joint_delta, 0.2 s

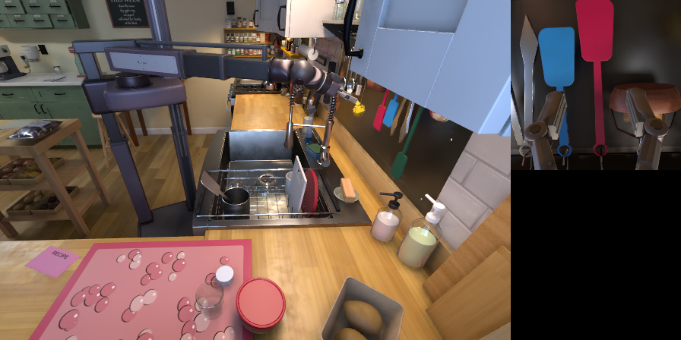R joints -41 149 149 43 -35 -48, 711 671 1287, 37 83 -42, -91 41 -1, 48. Torso joints 869. Camera 1304 37 1517, -76 35 -55, 42 91 0

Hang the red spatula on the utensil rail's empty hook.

R501499499500499499522
